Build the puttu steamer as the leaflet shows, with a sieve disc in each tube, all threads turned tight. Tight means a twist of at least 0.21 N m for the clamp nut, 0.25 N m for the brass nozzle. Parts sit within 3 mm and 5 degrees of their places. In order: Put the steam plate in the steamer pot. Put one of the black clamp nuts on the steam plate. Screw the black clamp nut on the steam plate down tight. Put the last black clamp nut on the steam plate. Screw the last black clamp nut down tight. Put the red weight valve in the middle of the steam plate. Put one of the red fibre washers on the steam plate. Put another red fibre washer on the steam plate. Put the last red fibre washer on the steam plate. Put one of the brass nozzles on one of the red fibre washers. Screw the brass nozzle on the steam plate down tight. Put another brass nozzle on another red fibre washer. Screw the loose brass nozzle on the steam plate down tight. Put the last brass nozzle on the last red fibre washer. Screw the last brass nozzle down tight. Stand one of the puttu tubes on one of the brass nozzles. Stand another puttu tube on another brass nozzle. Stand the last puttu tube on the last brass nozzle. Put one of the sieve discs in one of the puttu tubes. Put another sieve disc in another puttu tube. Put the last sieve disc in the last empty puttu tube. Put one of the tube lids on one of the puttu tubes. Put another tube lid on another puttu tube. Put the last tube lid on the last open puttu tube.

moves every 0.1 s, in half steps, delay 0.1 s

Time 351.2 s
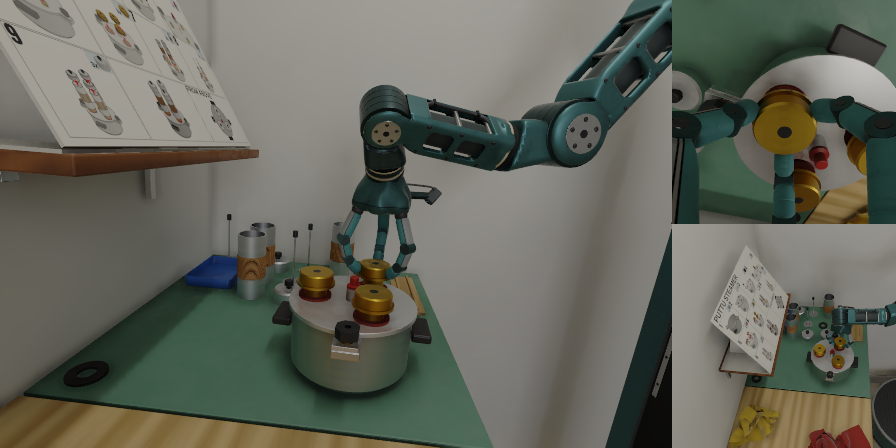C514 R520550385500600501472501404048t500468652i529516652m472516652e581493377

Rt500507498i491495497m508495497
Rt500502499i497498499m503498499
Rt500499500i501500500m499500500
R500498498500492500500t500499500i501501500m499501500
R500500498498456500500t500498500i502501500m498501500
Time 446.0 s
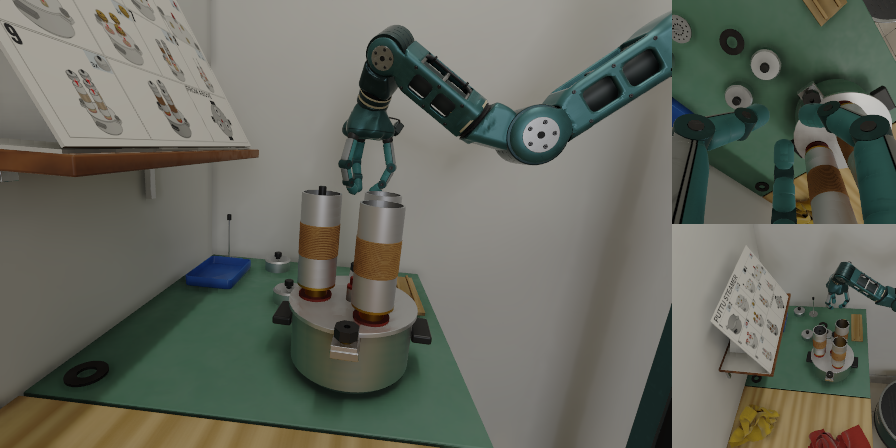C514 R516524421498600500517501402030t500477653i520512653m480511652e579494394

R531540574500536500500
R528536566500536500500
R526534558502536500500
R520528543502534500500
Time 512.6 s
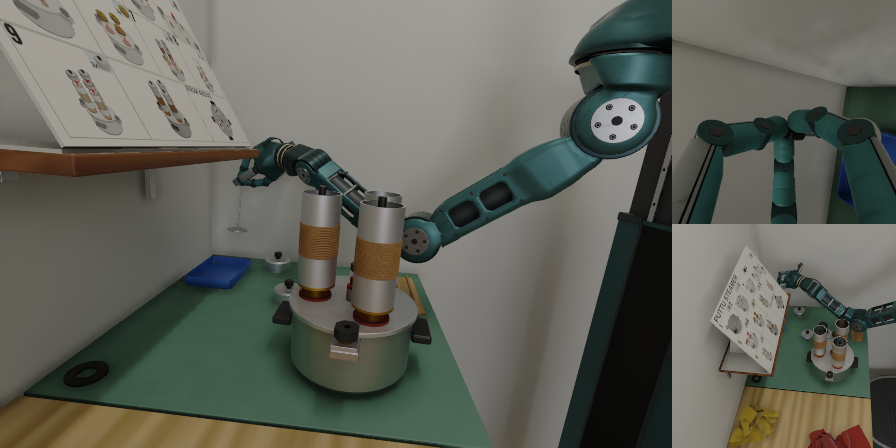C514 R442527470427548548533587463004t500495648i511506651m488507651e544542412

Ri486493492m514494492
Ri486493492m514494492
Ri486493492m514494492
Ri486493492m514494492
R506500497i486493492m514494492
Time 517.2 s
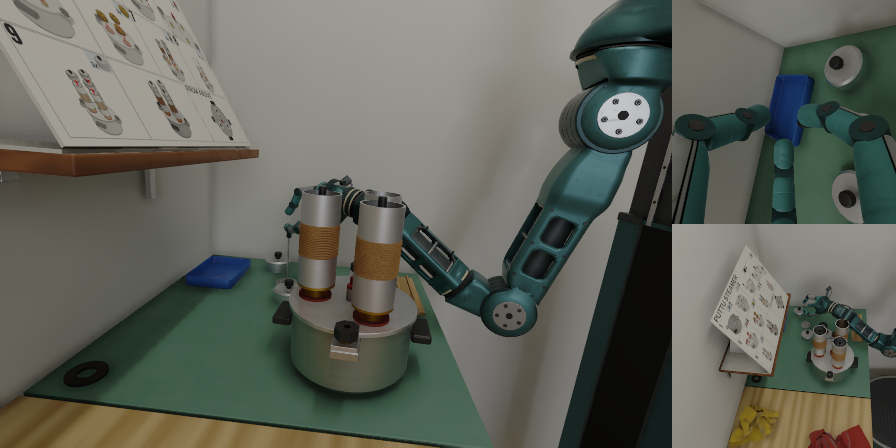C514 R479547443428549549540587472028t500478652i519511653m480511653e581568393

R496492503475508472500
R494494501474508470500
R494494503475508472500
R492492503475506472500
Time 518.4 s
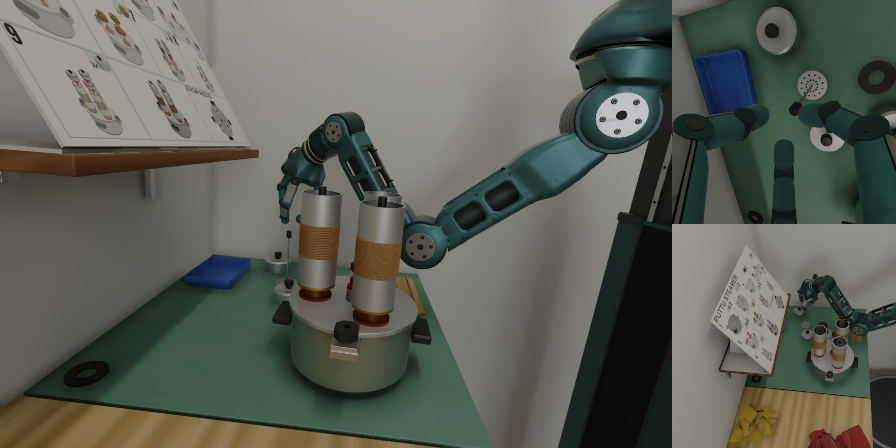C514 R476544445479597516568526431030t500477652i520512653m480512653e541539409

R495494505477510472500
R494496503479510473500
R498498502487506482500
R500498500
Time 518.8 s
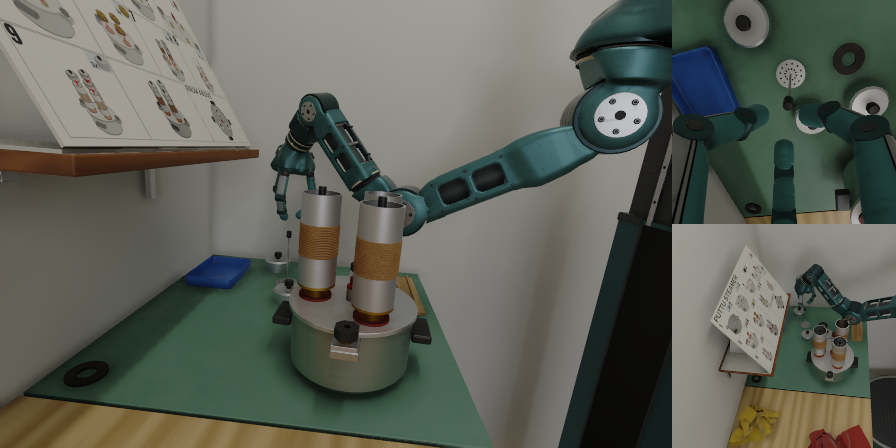C514 R476543445499600501566501425030t500477652i520512653m480512653e534528413

hold
R500498500500500502500
R500502500
R500516502
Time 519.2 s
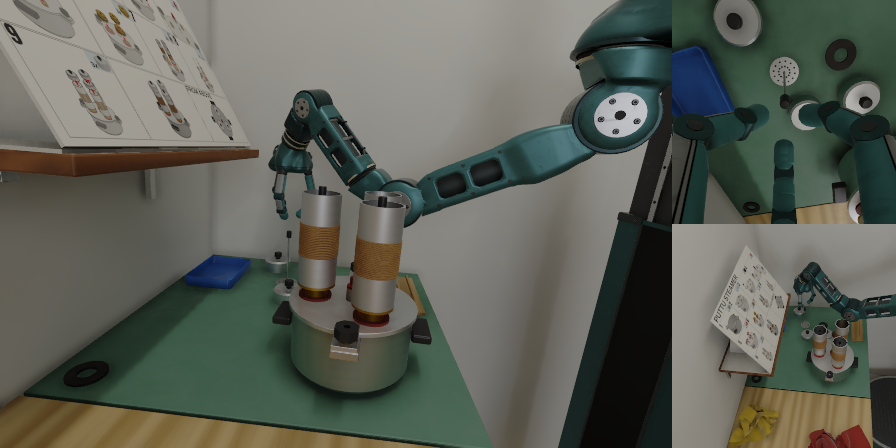C514 R476542445500600500566500425030t500477652i520512653m480512653e534528413

R500532502
R502542502
R502542500500500502500
R500536500
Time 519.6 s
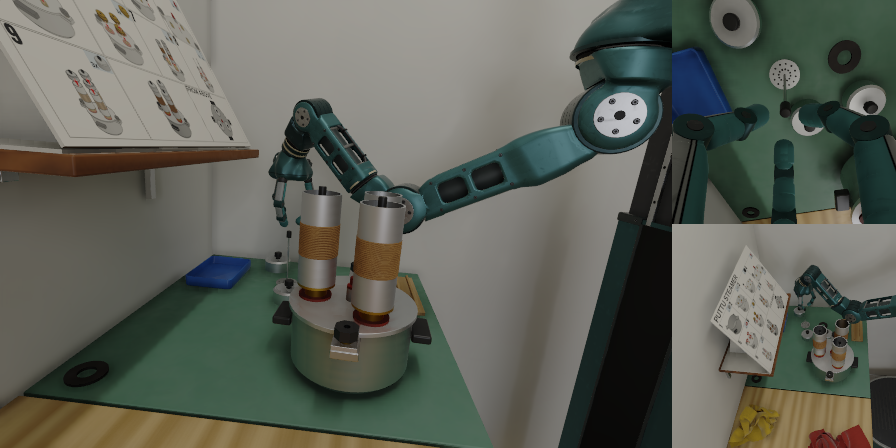C514 R476549445500600500566500425030t500477652i520512653m480512653e537532412

R500528500
R500518500
hold
hold
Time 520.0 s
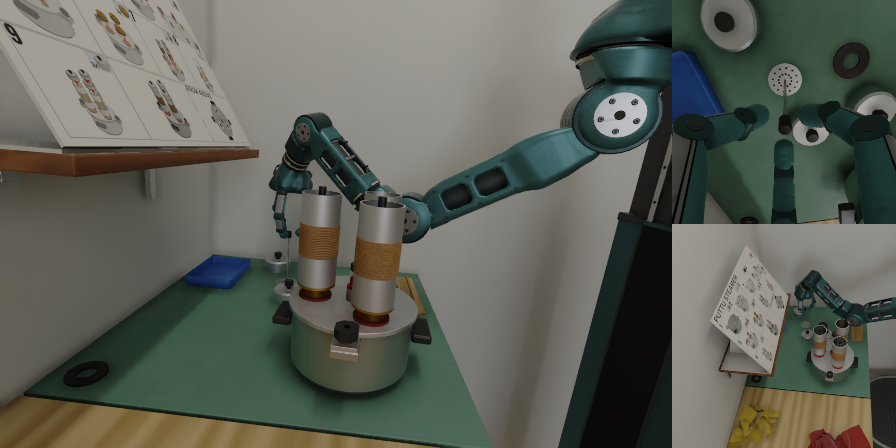C514 R476554445499600500566501425030t500477652i520512653m480512653e538534412

Rt500503500i497498500m503498500
Rt500505500i495497500m505497500
hold
Rt500505500i495497500m505497500
Rt500505500i495497500m505497500
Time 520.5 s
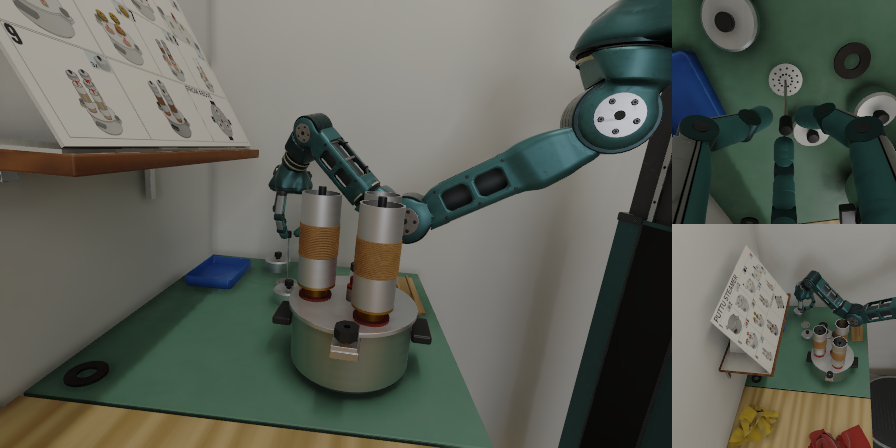C514 R476554445499600500566501425022t500481652i516509653m483510653e538534412

Rt500505500i495497500m505497500
Rt500505500i495497500m505497500
Rt500505500i495497499m505497499
Rt500505500i499499499m501499499
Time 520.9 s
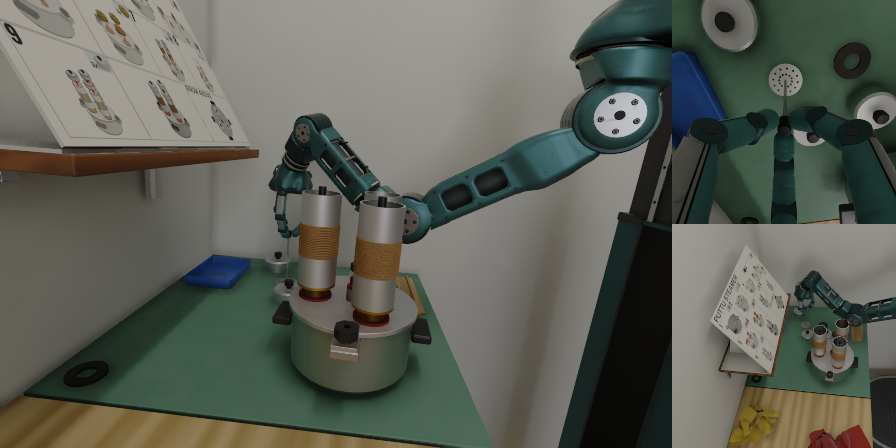C514 R476554445499600500566501425010t500487653i511507653m489507653e538534412

Rt500503498i494497497m506497497
Rt500507495i488493493m512493493
Rt500511493i482490489m518490489
R500498500i482490489
R502488500t500511494
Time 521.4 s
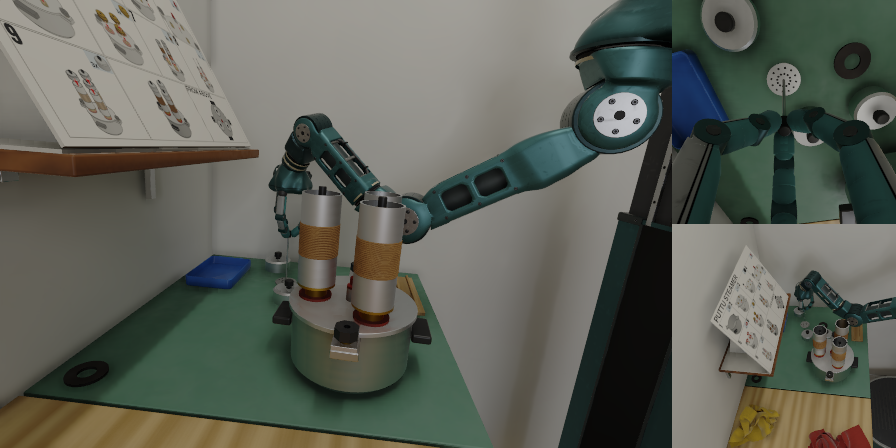C514 R476554445499600500566501425007t500489652i510506653m490506653e538534412

R500478500
R500472500
R500474500
R500484500
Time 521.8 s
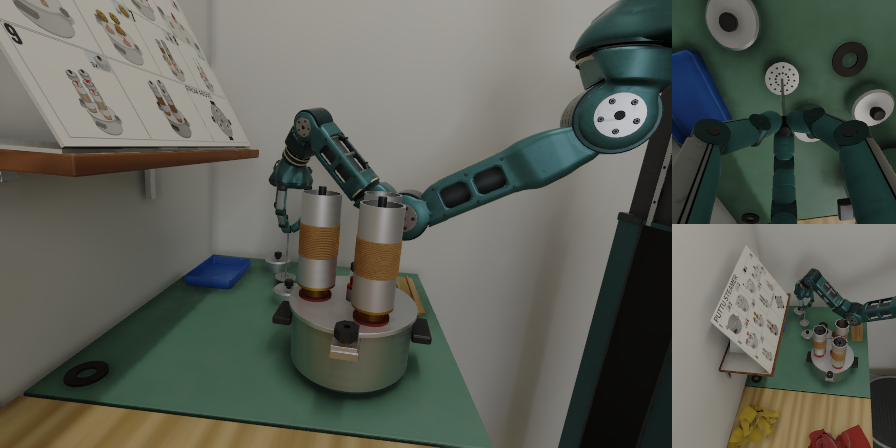C514 R476550445499600500566501425006t500489652i510506653m490506653e537532412

hold
hold
R502484498498498502500
R504468497497496505500
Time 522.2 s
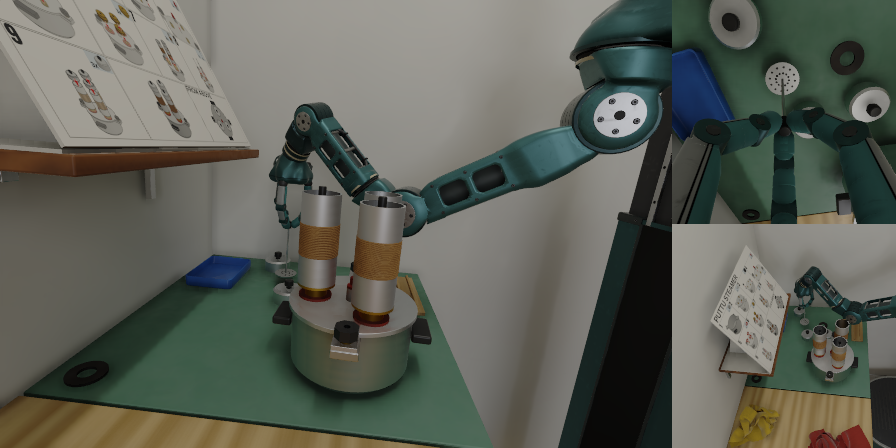C514 R476548445499600500566501425006t500489652i510506653m490506653e536531413

R503448495495490507500
R503440493495486507500
R503444495495486507500
R504460499497490505500
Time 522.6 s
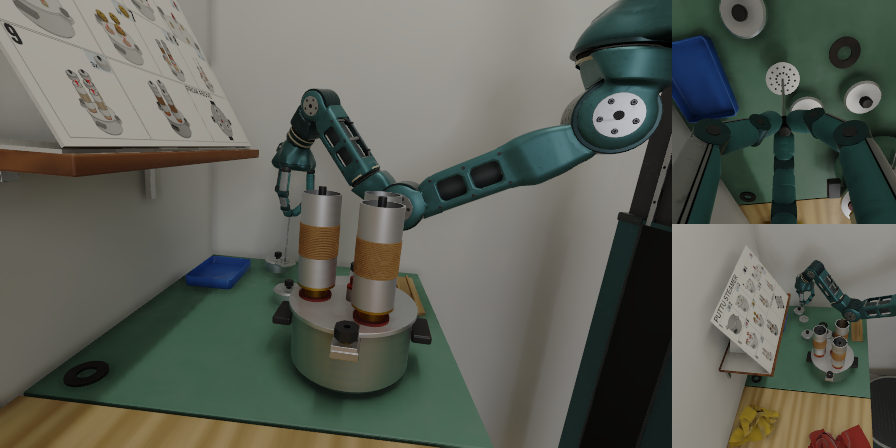C514 R476538444495600497571502430006t500489651i510506653m490506653e535527415

R500478500
R500492500
hold
hold
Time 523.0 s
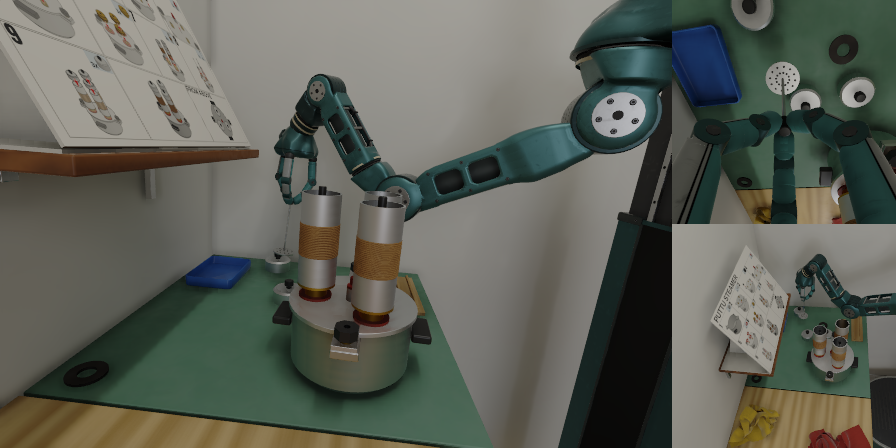C514 R477534444493600496573502432006t500489651i510506653m490506653e534526416

B497500500
B488500500
B475500500
B461500500
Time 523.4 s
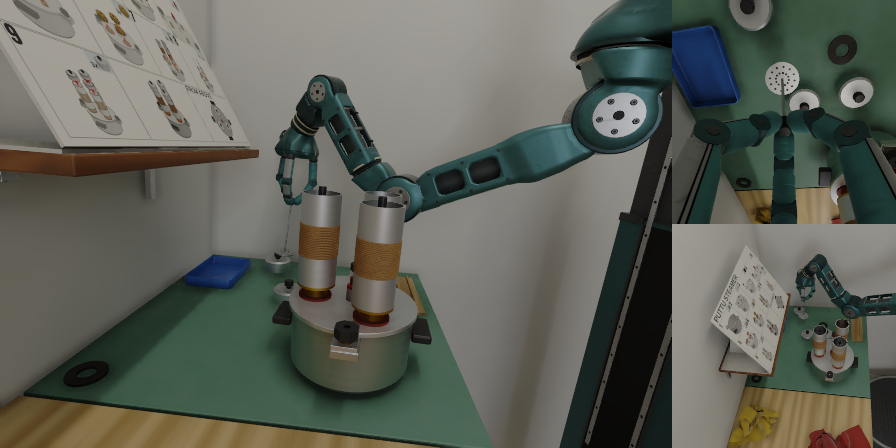C514 R479535444494600496573502432006t500489651i510506653m490506653e539526416

B450500499
B441500499
B436500499
B433500500
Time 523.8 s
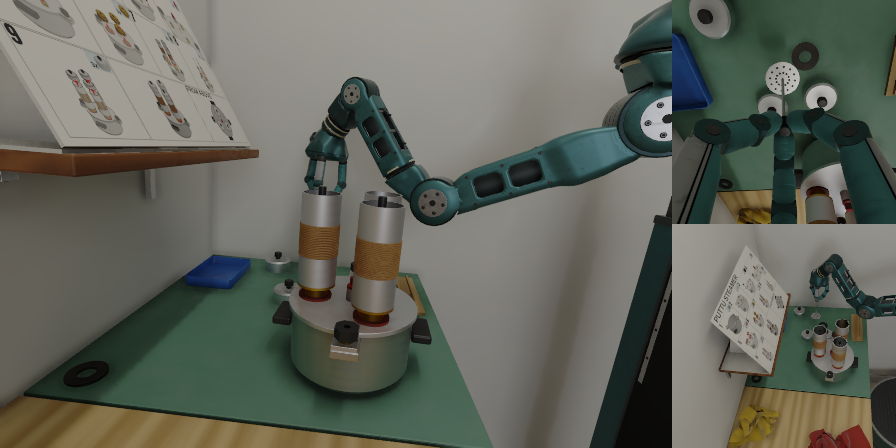C514 R501534443493600496573502432006t500489651i510506653m490506653e562526415

B435500500
B438500499
B445500499
B455500499
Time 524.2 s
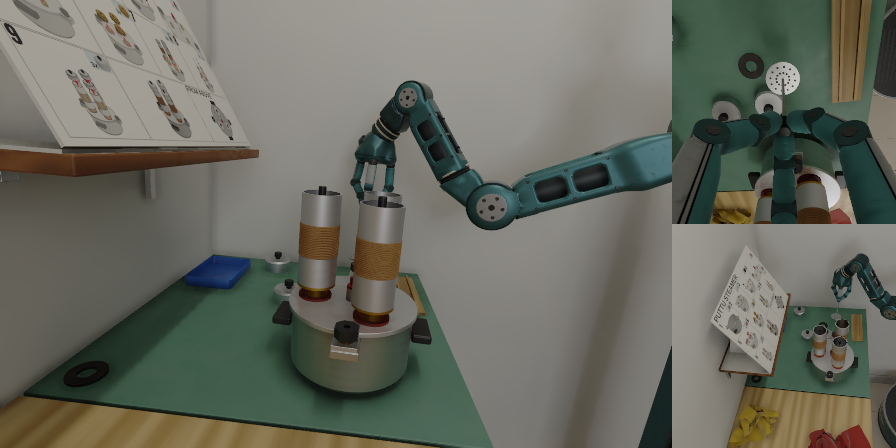C514 R527534442493600496573502432006t500489651i510506653m490506653e587526414

Ri482491489m518491489 B467500500
B480500500
hold
hold
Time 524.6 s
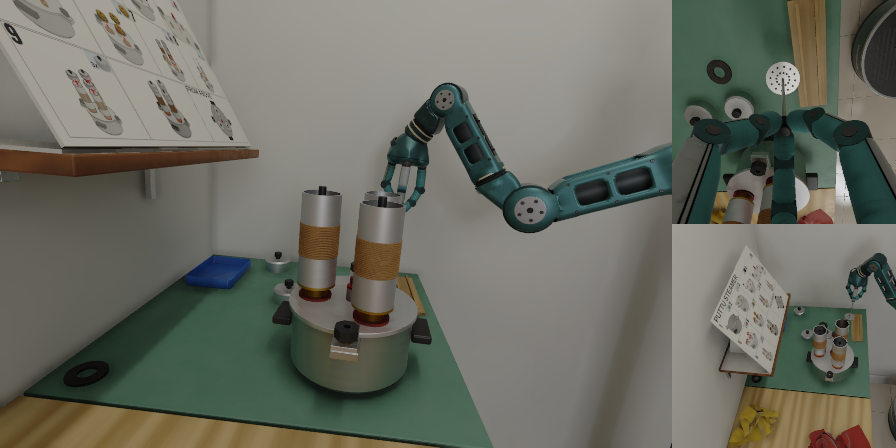C514 R540534442493600496573502431006t500489652i510506653m490506653e597526414

hold
Ri482491489m518491489
Ri482491489m518491489
Ri482491489m518491489
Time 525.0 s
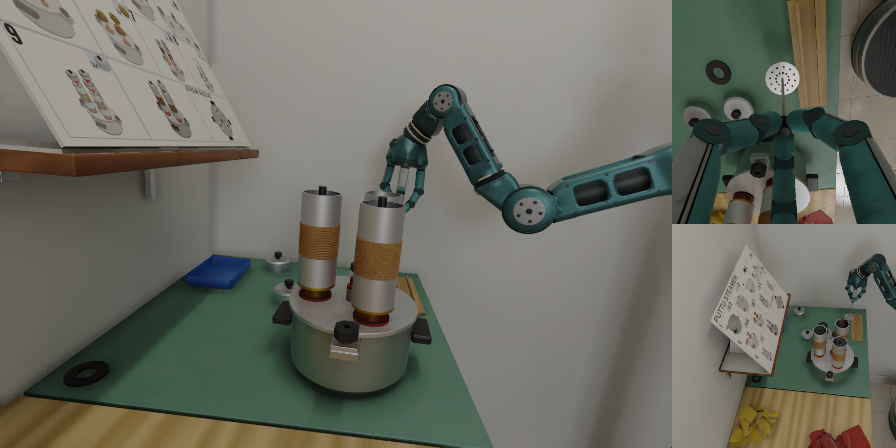C514 R539534442493600496573502431006t500489652i510506653m490506653e597526414

Ri482491489m518491489
Rt500510495i482491489m518491489
Ri482491489m518491489
Ri482491489m518491489
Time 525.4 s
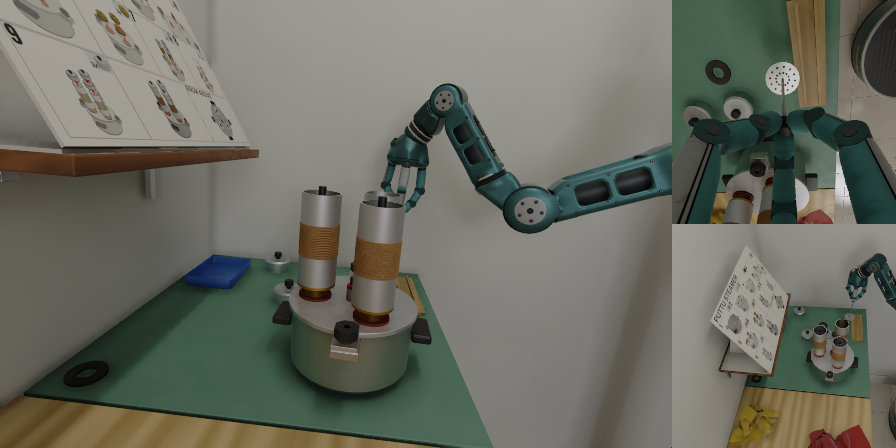C514 R539534442493600496573502431006t500489652i510506653m490506652e597526414

Ri482491489m518491489
R495484493500498500500i482491489m518491489
R485464486500494498500i482491489m518491489
R475438472500490498500i482491489m518491489
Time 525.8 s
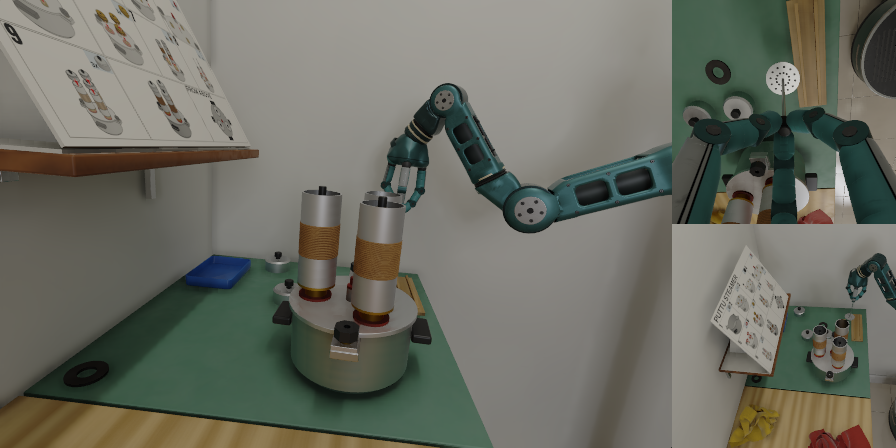C514 R538532441493600496573502432006t500489652i510506653m490506652e595523413

R470420459500490498500i482491489m518491489
R466408449500490498500i482491489m518491489
R468406445500490498500i482491489m518491489
R469408441500492498500i482491489m518491489
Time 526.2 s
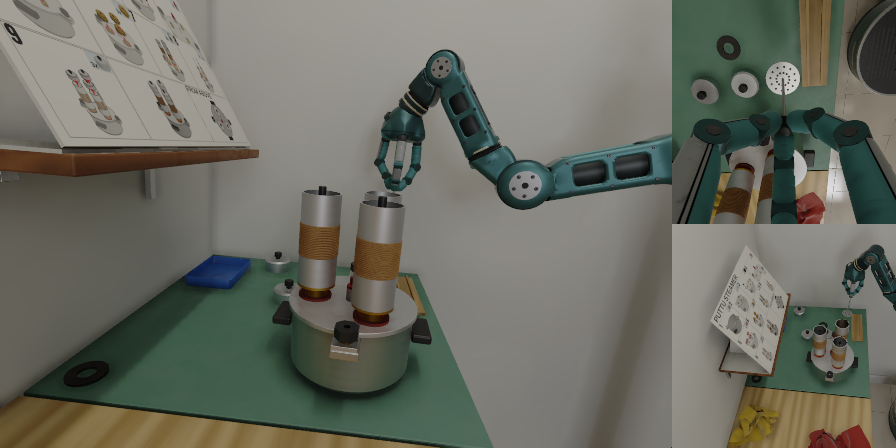C514 R532516433496600495578500438006t500489652i510506653m490506652e587507410

R470410436500492498500i482491489m518491489
R473412432502492500500i482491489m518491489
R475416429502490500500i482491489m518491489
R478422423502490498500i482492489m518491489
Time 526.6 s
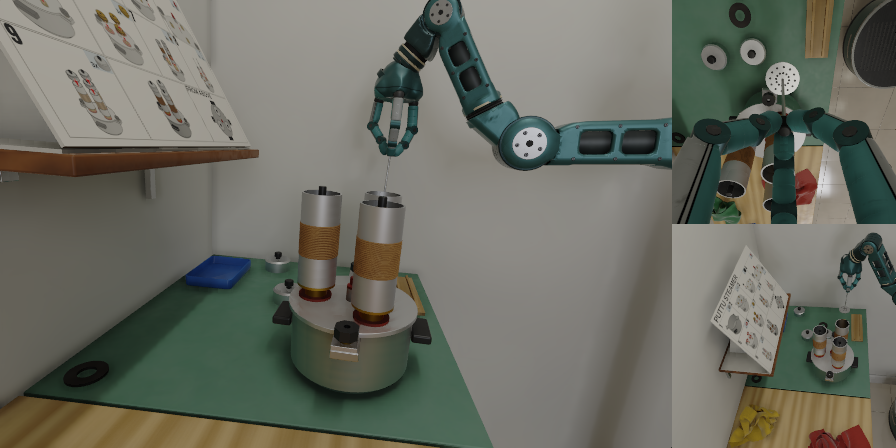C514 R526498419497600495582500442006t500489652i510506653m490506652e582490401

R479426418500490498500i482492489m518491489
R482432412500490498500i482492489m518491489
R483438407502490498500i482492489m518492489
R487450403504488497500i482492489m518492489
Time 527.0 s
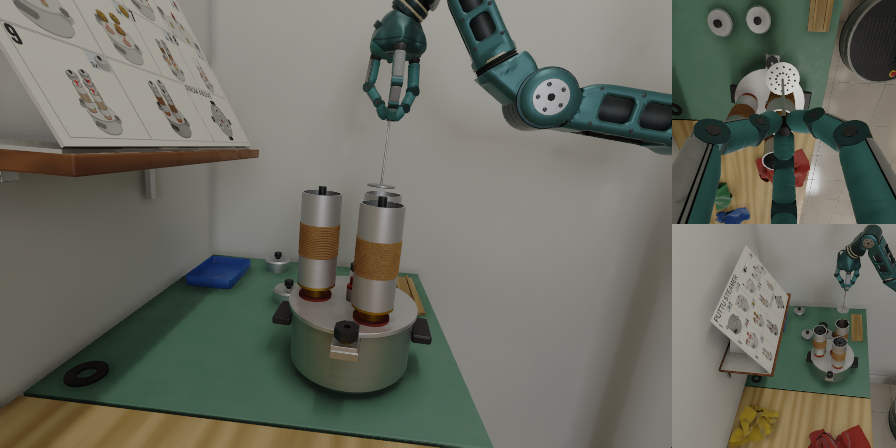C514 R522483402500600495586498449006t500489652i510506653m490506652e581473390

R490466402503486495500i482492489m518492489
R493494426501488496500i482492489m518492489
R497520460502492498500i482492489m518492489
R498526488502496500500i482492489m518492489
